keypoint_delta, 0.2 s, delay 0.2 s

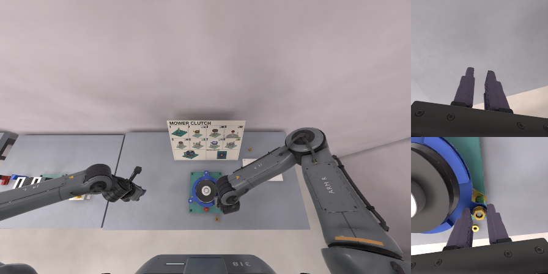R 90 794 -27, 0 100 0, 100 0 6, 26. L -326 743 20, 0 100 0, 87 0 -50, 20. Base. Head 0 67. Camera 900, 0 92 39, 100 0 0

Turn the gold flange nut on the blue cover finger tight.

R500500500519499465481499535 L500500500 B500500500
